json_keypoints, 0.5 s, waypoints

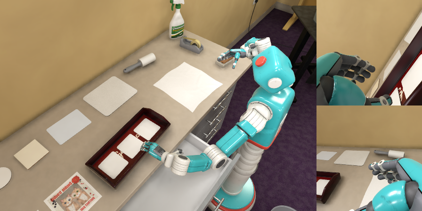R 262 62 288, 10 85 -51, 99 -12 0, 63, tips 10 -8 81, 14 69 82, 3 70 83, -8 70 80, -19 69 68. L 311 517 99, 65 13 -75, -76 3 -65, 33, tips 10 -10 82, 14 -53 83, 3 -52 82, -8 -54 80, -19 -55 72. Camera -31 864 947, 42 -50 -76, -76 -65 0
{"right": {"points": [249.3, -40.8, 349.8, 220.1, 66.5, 288.5, 302.9, 56.5, 288.2], "thumb": [9.8, -7.6, 81.3], "index": [13.9, 69.4, 82.1], "middle": [2.6, 69.8, 82.7], "ring": [-8.3, 70.1, 80.3], "little": [-18.6, 68.6, 67.6]}, "left": {"points": [233.1, 501.4, 188.8, 290.9, 517.9, 81.6, 331.2, 516.0, 116.2], "thumb": [10.3, -9.6, 81.8], "index": [13.9, -52.7, 82.9], "middle": [2.6, -52.4, 82.3], "ring": [-8.2, -53.5, 80.3], "little": [-18.6, -55.0, 72.4]}}

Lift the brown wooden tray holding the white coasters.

{"right": {"points": [247.7, -40.8, 349.7, 218.6, 66.6, 288.3, 301.4, 56.6, 288.2]}, "left": {"points": [236.3, 502.0, 165.6, 300.9, 518.1, 63.4, 333.3, 516.2, 93.1], "thumb": [10.3, -14.6, 81.8], "index": [13.9, -47.7, 82.9], "middle": [2.6, -47.4, 82.3], "ring": [-8.2, -48.5, 80.3], "little": [-18.6, -51.0, 72.4]}}
